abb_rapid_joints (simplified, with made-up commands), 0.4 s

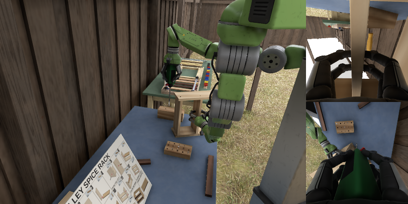R joints -36 70 9 28 131 138 113, 585 184 399, -4 3 -100, 62 78 0, 18, tips 20 -16 145, 18 18 145, -18 18 146, -18 -18 145. L joints -34 0 36 13 21 57 -132, 607 -22 139, 99 -13 1, 13 99 0, 9, tips 19 12 130, 18 -13 130, -18 -13 130, -18 13 130. Torso joints 844. Base. Camera -431 646 790, 85 -30 -43, -32 -95 3
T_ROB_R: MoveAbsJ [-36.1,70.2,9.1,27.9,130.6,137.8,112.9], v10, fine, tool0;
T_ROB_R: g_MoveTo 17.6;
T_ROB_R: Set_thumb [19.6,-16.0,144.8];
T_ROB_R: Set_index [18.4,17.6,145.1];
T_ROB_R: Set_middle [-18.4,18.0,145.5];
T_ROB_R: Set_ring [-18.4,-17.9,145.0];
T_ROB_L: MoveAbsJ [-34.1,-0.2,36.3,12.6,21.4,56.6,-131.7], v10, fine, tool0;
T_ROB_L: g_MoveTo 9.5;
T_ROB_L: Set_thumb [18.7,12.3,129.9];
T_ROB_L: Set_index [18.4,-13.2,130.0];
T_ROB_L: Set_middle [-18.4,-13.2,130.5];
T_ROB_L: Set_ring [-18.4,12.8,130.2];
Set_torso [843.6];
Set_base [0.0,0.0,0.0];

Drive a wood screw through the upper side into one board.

T_ROB_R: MoveAbsJ [-32.3,67.9,26.6,19.3,116.1,153.3,116.6], v300, fine, tool0;
T_ROB_R: g_MoveTo 2.9;
T_ROB_R: Set_thumb [18.3,11.9,129.8];
T_ROB_R: Set_index [19.4,-24.3,117.2];
T_ROB_R: Set_middle [-18.4,-23.9,119.5];
T_ROB_R: Set_ring [-18.4,23.2,119.9];
T_ROB_L: MoveAbsJ [-34.1,0.1,36.0,12.4,21.5,56.3,-131.4], v10, fine, tool0;
T_ROB_L: g_MoveTo 0.0;
T_ROB_L: Set_thumb [18.5,-7.9,113.8];
T_ROB_L: Set_index [18.4,18.7,94.0];
T_ROB_L: Set_middle [-18.4,20.5,102.2];
T_ROB_L: Set_ring [-17.4,-19.3,108.1];
Set_torso [845.8];
Set_base [0.1,0.1,0.0];
